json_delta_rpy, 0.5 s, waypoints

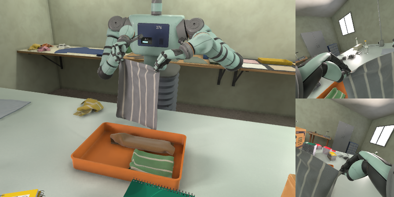R 425 -68 303, 49 33 -81, 84 -43 33, 0, tips 6 43 100, 17 33 100, 4 47 106. L 520 119 302, -2 -62 -79, -85 43 -31, 0, tips 12 -40 101, 18 -42 105, 3 -45 105. Base. Camera 1253 263 470, -90 -22 -37, -25 97 3

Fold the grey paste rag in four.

{"right": {"position": {"x": -16.1, "y": 9.5, "z": -39.2}, "rotation": {"roll": -1.0, "pitch": 3.7, "yaw": -0.7}, "thumb": {"thumb_x": 10.2, "thumb_y": 22.3, "thumb_z": -14.3}, "index": {"index_x": -0.6, "index_y": -11.2, "index_z": -7.6}, "middle": {"middle_x": 0.8, "middle_y": -15.7, "middle_z": -9.0}}, "left": {"position": {"x": -16.9, "y": 8.2, "z": -39.7}, "rotation": {"roll": 2.0, "pitch": 1.3, "yaw": 0.8}, "thumb": {"thumb_x": 5.8, "thumb_y": -26.7, "thumb_z": -17.0}, "index": {"index_x": -1.8, "index_y": 20.3, "index_z": -12.3}, "middle": {"middle_x": 0.6, "middle_y": 11.9, "middle_z": -6.9}}}
